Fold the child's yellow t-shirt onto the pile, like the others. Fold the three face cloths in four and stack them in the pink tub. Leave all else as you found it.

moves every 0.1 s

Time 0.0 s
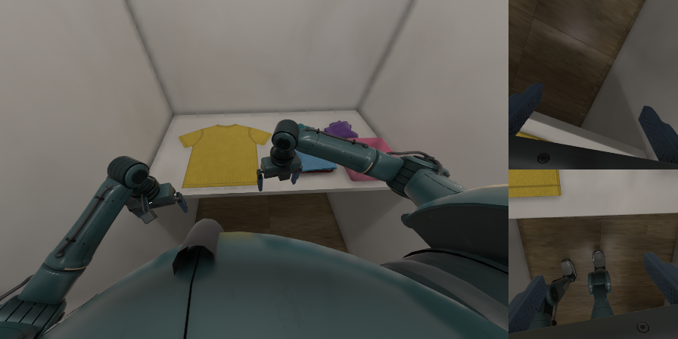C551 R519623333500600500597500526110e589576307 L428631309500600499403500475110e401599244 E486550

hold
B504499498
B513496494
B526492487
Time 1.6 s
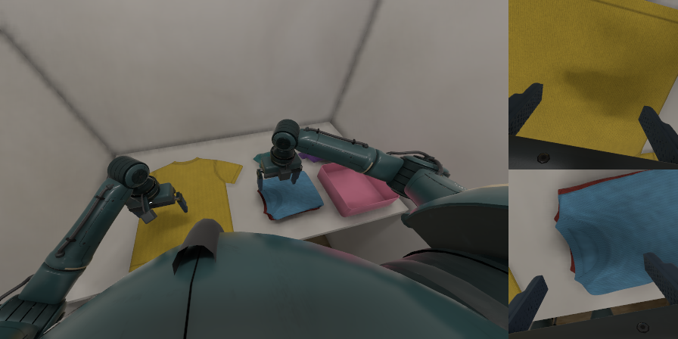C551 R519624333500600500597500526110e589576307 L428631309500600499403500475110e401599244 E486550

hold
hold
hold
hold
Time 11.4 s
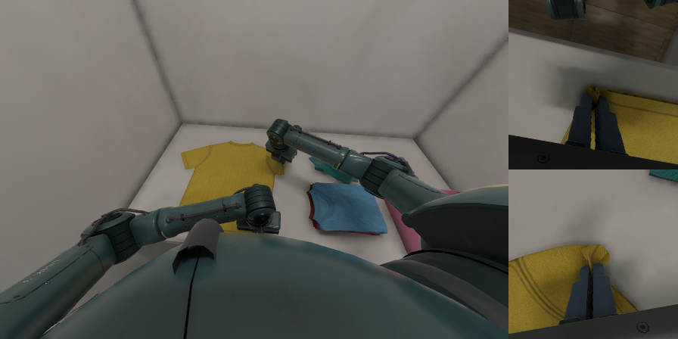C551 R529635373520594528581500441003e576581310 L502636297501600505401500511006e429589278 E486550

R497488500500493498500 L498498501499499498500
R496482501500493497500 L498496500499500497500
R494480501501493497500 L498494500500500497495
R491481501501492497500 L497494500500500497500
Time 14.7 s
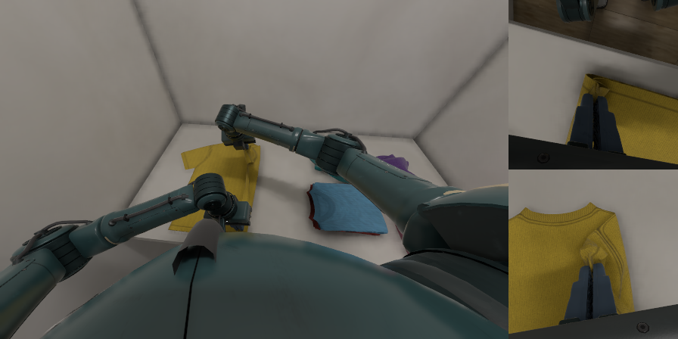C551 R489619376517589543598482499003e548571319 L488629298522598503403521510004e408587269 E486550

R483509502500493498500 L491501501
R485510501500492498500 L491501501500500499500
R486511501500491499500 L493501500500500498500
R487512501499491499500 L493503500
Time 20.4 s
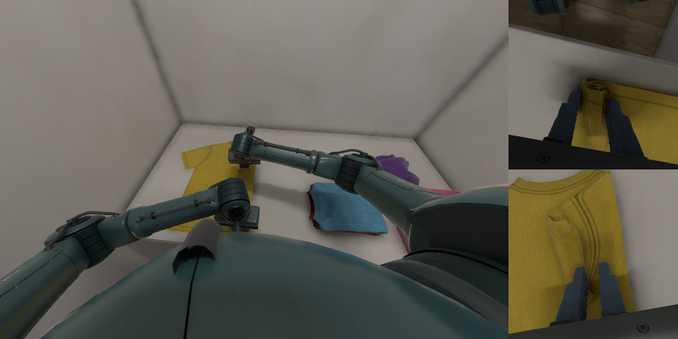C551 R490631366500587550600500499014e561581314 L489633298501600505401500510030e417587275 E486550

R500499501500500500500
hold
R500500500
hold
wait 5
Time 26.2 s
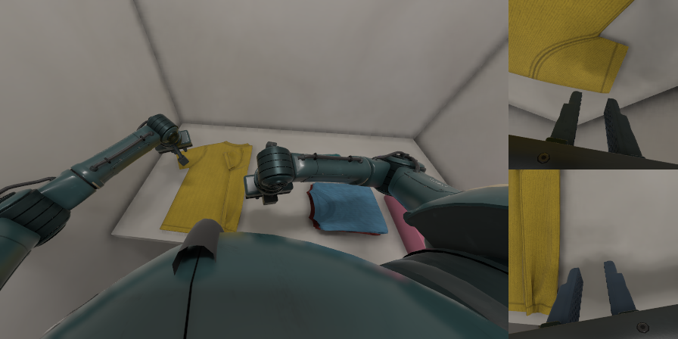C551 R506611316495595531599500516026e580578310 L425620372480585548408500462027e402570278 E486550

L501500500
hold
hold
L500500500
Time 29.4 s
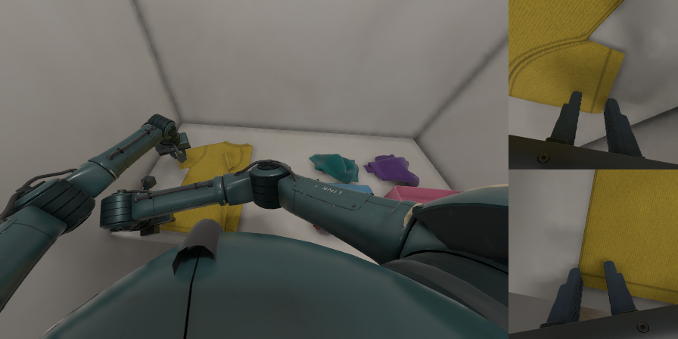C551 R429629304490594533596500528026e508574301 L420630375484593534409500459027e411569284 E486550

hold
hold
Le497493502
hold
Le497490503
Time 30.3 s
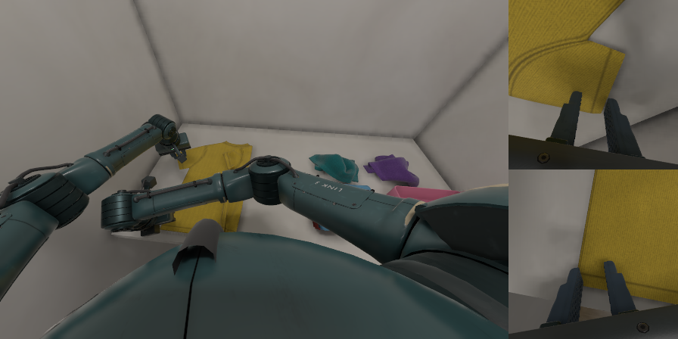C551 R429629304490594533596500528026e508571302 L420630375484593534409500459027e409566285 E486550

R495509502 L500507501
R495511502 L500509501
R496510502 L500508501
R498508501 L500507501
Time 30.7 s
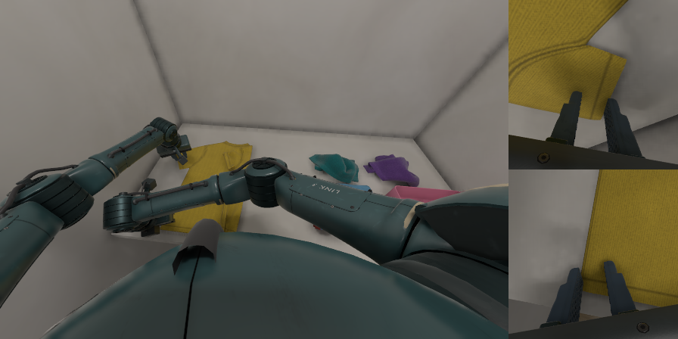C551 R427633305490594533596500528026e506572300 L420634375484593534409500459027e411567285 E486550

R499507500 L501506500
R500506500e498498500 L501505500
R500505500e498496501 L500504500
Re499497501 L499503500500500500497
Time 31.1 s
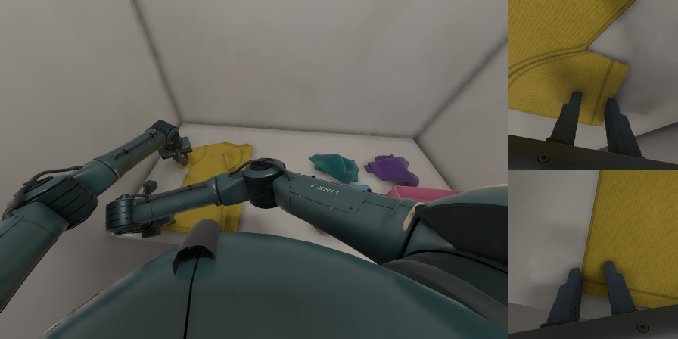C551 R427635305490594533596500528026e505571300 L420636376484593535409500459027e412568285 E486550

L500502500500500500496
hold
L500502500499500500503
hold
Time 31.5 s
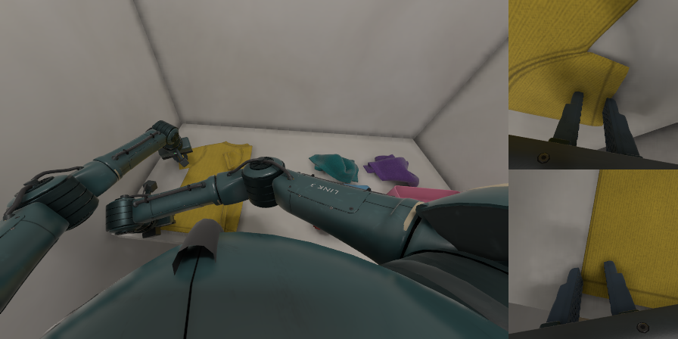C551 R427635305490594534596500528026e505571300 L420636376484593534409500459026e412568286 E486550

hold
L499502500
L499503500
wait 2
R501505501499500500495 L500503501500500500495
R502505501499500500490 L501503501500500500490
R503505501 L502503501
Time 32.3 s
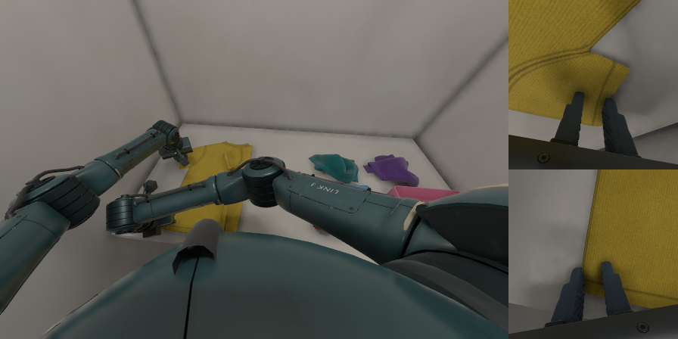C551 R427635305491594533596500528016e505571300 L420636376484592535409500459018e413568286 E486550

R503505501499500500492 L503503501499500499491
R504505501499500500492 L503503501499500499492
R504505501 L503503501
R504505502500500500495 L503503501500500500495
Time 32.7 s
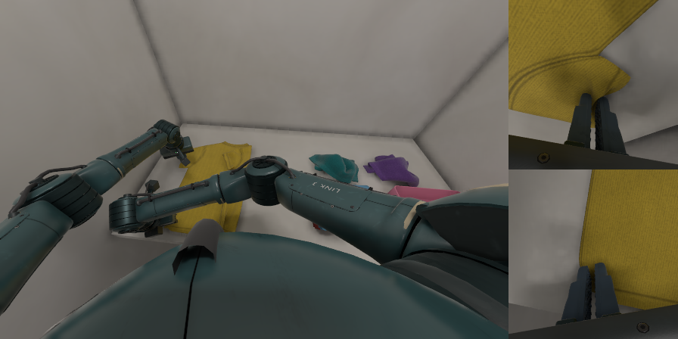C551 R428635305490594533596500529006e506571301 L421636376485593534409500459007e414568286 E486550

R505505502 L504503502
hold
hold
hold
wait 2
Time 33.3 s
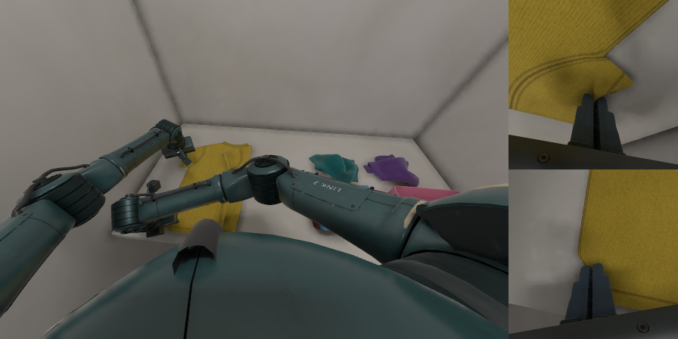C551 R429635305489594533596501529002e507571302 L422636377484593534409500459003e415568287 E486550

R503502502500502500500 L501496500500503501500
R503499502500503502500 L502489500501505502500
R503496501500504503500 L503483500501506503500
R503494500500504503500 L506481499501507503500
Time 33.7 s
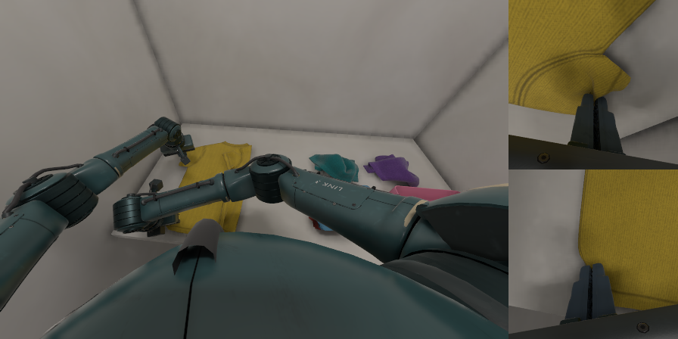C551 R430635305488593534597503525002e509572303 L423632377484592536407498464003e412567286 E486550

R503493500500503503500 L508482499500507502500
R504493500500503503500 L509484499500507502500
R505493500500503503500 L512485500501507502500e495491501
R505493500500503503500 L513485499501506503500
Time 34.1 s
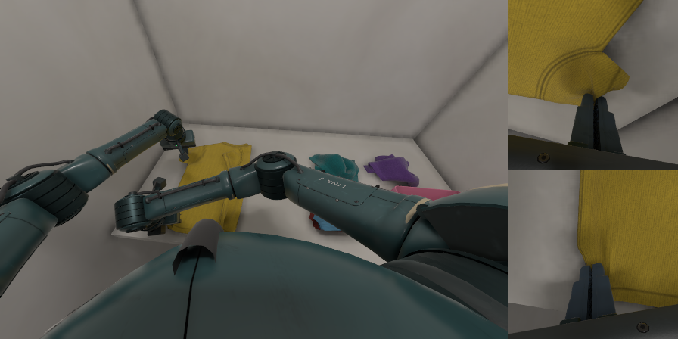C551 R432632305486593534598507521002e512572305 L427625376485591539403495474003e409564286 E486550

R506494499500504503500 L515486499500506503500
R507495499500504504500 L517487499500507502500
R507495499500503504500 L518489499501507502500
R507495499500503503500 L518491498501507502500
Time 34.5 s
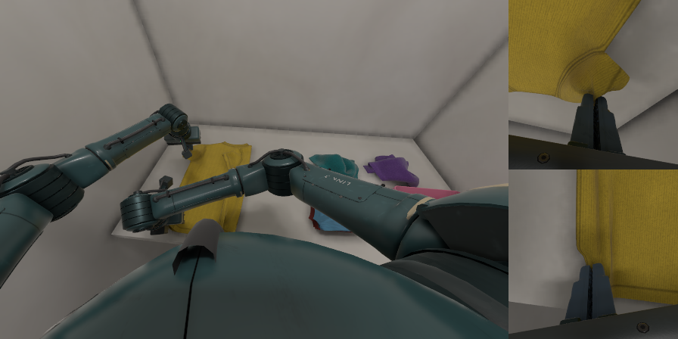C551 R434629305483592535598513516002e516572307 L434619376486590541402492483003e409562286 E486550

R508496499500503503500 L520492498500507503500
R508497499500503503500 L520493498500507503500
R508497499500503503500 L521494499500507502500
R508498499500503503500 L521496499501507502500
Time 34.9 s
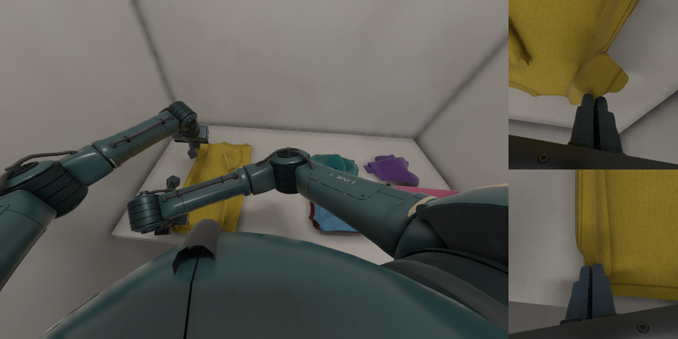C551 R438627304480591536598517511002e520573309 L443616375487590543401488494003e411561288 E486550

R509499499500504503500e510500506 L521498498501506502500
R509499499499504503500 L522499498500506502500
R508499499499503503500 L522500499500507502500
R508500499499503503500 L520503499500507503500
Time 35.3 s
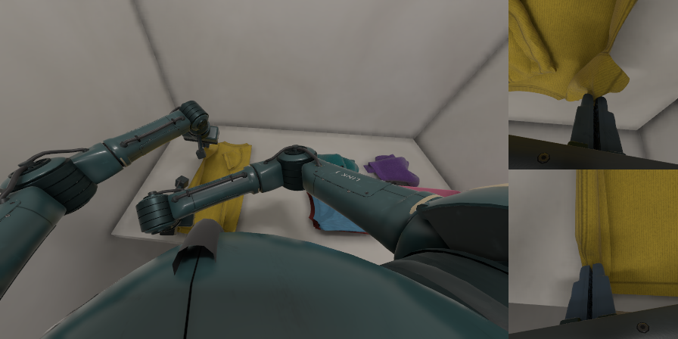C551 R441626304478591536597522506002e524573311 L452615375488589544401485503003e415561289 E486550

R508502499500503503500 L520506498500507502500
R508502499500503504500 L520507498500507502500e510499504
R507502499500503504500 L518507499500507502500
R507503499499503503500 L516508499500506502500
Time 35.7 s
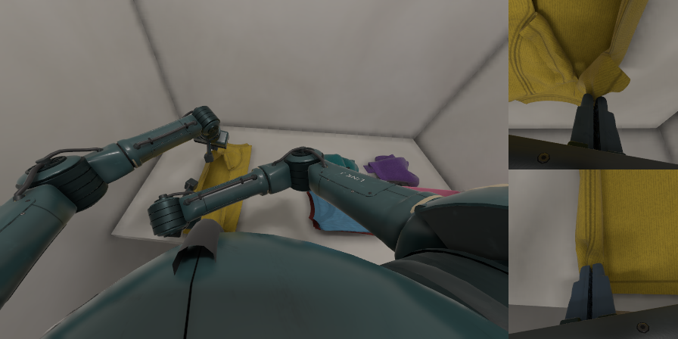C551 R445627304474589537596527502002e528576312 L460618374489588546403482513003e419561291 E486550

R506504499499503503500 L515511498500506502500
R505505500499503503500 L514512499500507502500
R505505500500503503500 L512513499499507502500
R504506500500503503500 L511514499499507502500
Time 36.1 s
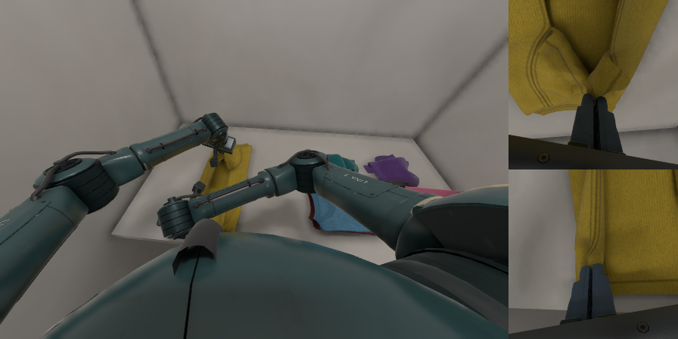C551 R447629303472589537595531497002e532578312 L466623373491588546405479522003e423564291 E486550

R503506499499503504500 L509516499500507502500
R503506499499503504500 L507516499500507503500
R502506500499503503500 L505516500500507503500
R501506500499503503500 L503516500499506502500
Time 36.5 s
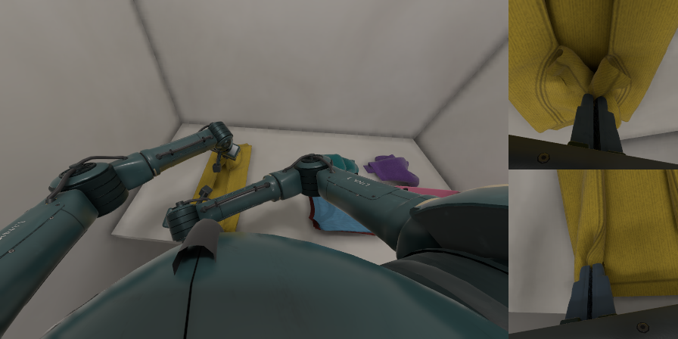C551 R448632303469588537593536493002e535580311 L469629373492588546409475532003e426566291 E486550

R500504500 L501510500
L500503500
L500500500500501500500
hold
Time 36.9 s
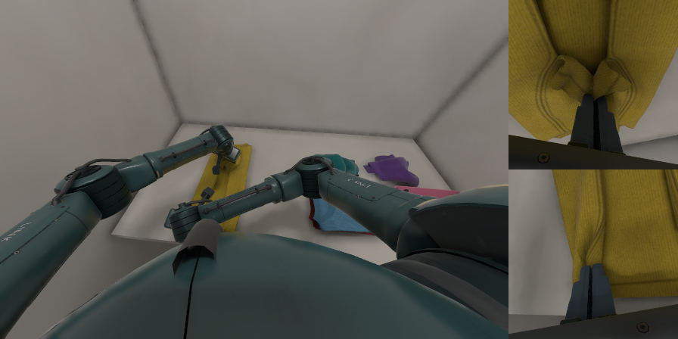C551 R448633303468587537592537491002e535581311 L470632373493589546410475535003e427567291 E486550

hold
R503500499500500502500 L500499500500500502500
R505500498500500504500 L501498500501500505500
R506500498501500505500 L502497500501500506500
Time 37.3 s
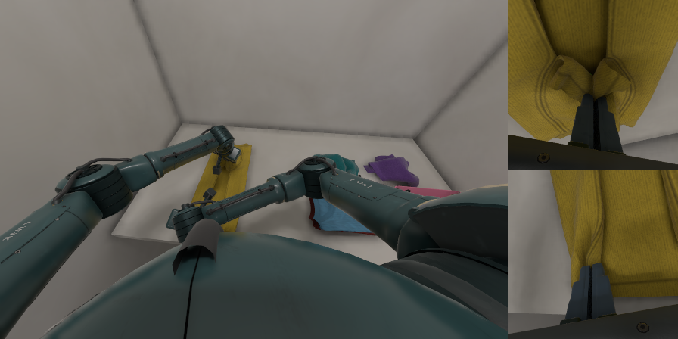C551 R450633303466586537591540491002e538582311 L470632373491588547411472535003e428567291 E486550

R504499499501500505510 L501498500501499506510
R504499499500500503506 L502498500500500504505
R504499500500501502505 L504498500500500503503
R503499500 L504498500
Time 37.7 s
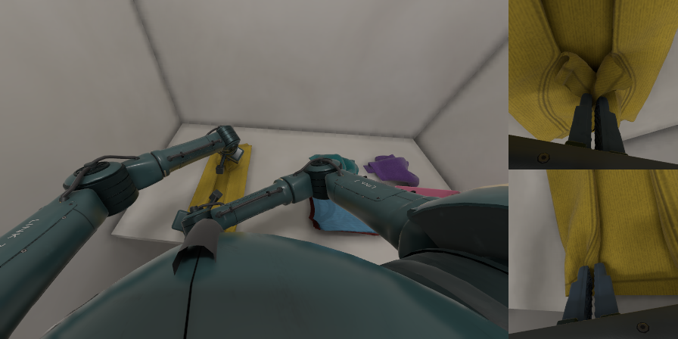C551 R451632302462584538589545491006e541583311 L471631373485587547413466535006e431566292 E486550

R504499500500500502512 L505498499500500501512
R504498500 L504497499500500502500
R504498499500499501503e505496504 L503496499500500502503
R505496499500496498500 L502495499499502499500
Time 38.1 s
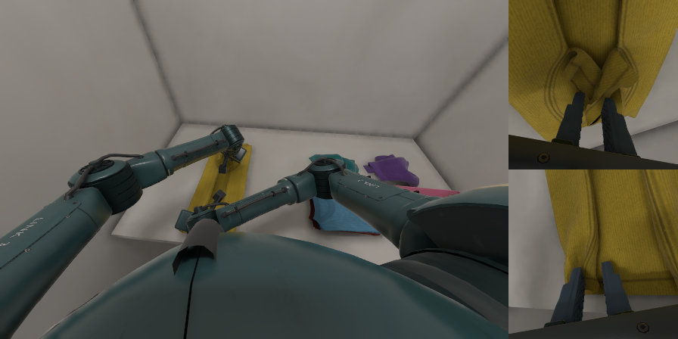C551 R453631302460583538588546491021e544583312 L472629373483587547413464535021e433565293 E486550

R508495499500493494503 L501493498497504496503
R509492499500491492500 L501490497496505495500
R510489498500490492503 L501487495496506495503
R511486498500491492500 L500485493496506495500
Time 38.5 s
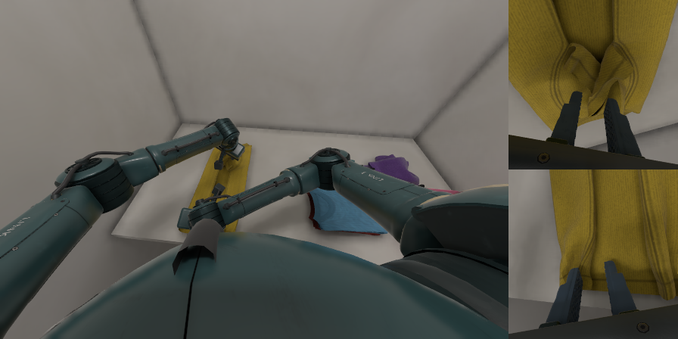C551 R457628302464587533593538503027e545578315 L473625371491590544414471542027e428564292 E486550

R511485498499491492503 L500483492496505495503e484490500
R512483498499491491500 L500480492496505495500
R512483498500491492500 L500481492496505496500
R508489499 L500488494497503497500
